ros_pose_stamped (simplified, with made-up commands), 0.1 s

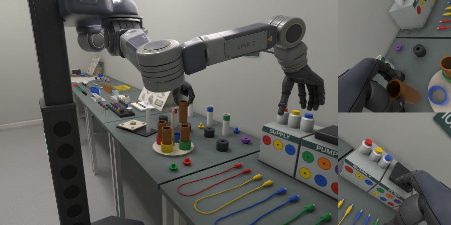R 451 -572 1063, 0 0 -100, 100 0 0, 96, tips 15 -12 123, 21 106 124, 4 106 125, -13 107 122, -28 104 102. L 422 -45 968, 1 0 -100, -79 61 -1, 34, tips 15 -23 124, 24 -71 125, 6 -72 125, -10 -42 56, -22 -42 51. Base. Camera -180 -942 1245, 48 83 -29, 86 -51 -1
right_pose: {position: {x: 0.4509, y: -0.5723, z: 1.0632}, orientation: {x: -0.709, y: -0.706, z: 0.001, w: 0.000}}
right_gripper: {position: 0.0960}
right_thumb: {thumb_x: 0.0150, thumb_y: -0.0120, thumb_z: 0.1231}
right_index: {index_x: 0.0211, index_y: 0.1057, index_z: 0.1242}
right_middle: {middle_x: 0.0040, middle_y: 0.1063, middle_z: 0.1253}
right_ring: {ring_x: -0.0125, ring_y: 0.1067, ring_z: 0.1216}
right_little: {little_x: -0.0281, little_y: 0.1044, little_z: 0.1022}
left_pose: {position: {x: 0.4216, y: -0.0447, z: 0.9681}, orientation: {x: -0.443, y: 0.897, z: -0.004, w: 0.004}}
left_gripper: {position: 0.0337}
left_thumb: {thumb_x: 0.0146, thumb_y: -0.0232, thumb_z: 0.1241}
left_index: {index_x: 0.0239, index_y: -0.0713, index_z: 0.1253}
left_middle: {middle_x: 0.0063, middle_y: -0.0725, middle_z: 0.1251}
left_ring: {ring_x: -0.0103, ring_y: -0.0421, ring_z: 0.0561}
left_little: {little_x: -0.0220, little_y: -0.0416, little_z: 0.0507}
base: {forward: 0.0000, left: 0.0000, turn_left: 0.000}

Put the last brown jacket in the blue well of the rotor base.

right_pose: {position: {x: 0.4508, y: -0.5720, z: 1.0632}, orientation: {x: -0.709, y: -0.706, z: 0.001, w: 0.000}}
left_pose: {position: {x: 0.3870, y: -0.0694, z: 0.9526}, orientation: {x: -0.443, y: 0.897, z: -0.003, w: 0.003}}
left_gripper: {position: 0.0190}
left_thumb: {thumb_x: 0.0165, thumb_y: -0.0472, thumb_z: 0.1171}
left_index: {index_x: 0.0224, index_y: -0.0604, index_z: 0.1230}
left_middle: {middle_x: 0.0063, middle_y: -0.0606, middle_z: 0.1214}
left_ring: {ring_x: -0.0105, ring_y: -0.0422, ring_z: 0.0560}
left_little: {little_x: -0.0215, little_y: -0.0413, little_z: 0.0508}
